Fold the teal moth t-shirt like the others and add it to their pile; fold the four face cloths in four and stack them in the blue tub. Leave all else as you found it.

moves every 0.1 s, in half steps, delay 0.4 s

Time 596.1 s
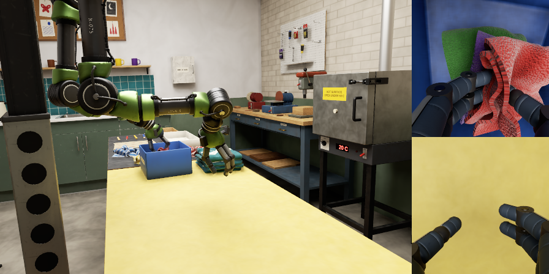C510 R508572498523597507572488431044t500469645i512530647m488530646e424505466 L438584622514599505593485534004t500526644i512505644m488504645e363504549

L494496498498500506500t500507501i500488500m500489500
L494496498498500506500i500495500
L496498499498500506500
L496498499498500506500i500501500
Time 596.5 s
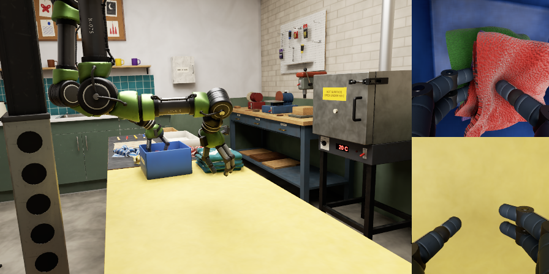C510 R508572498523597507572488431044t500469645i512530647m488530646e424505466 L437584622510599503593489535037t500530645i512476647m488476647e363504550

L494498498498500506500t500500501
L495498497498500506500t500499500
L495496497498500506500t500498500
L495496497498500506500
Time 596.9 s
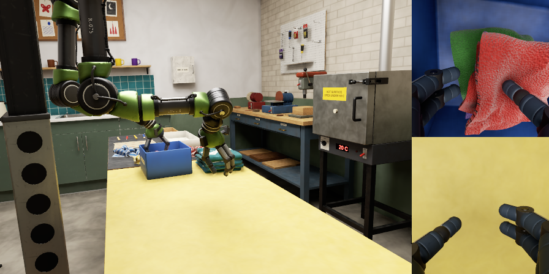C510 R508572498523597507572488431044t500469645i512530647m488530646e424505466 L436584622507600502594493535050t500535646i512468646m488469647e363504550

L494498498498500506500t500498499
L494498498498500506500t500498499
Lt500498499
Lt500498500
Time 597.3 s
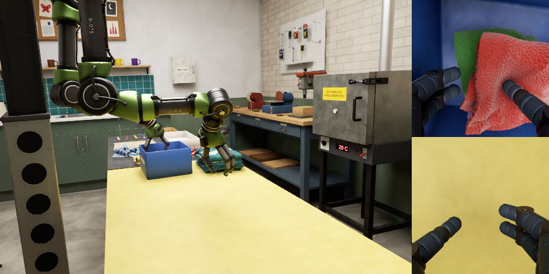C510 R508572498523597507572488431044t500469645i512530647m488530646e424505466 L435583622503600501594497535049t500534646i512469646m488469647e364504551

hold
L497500498
hold
hold
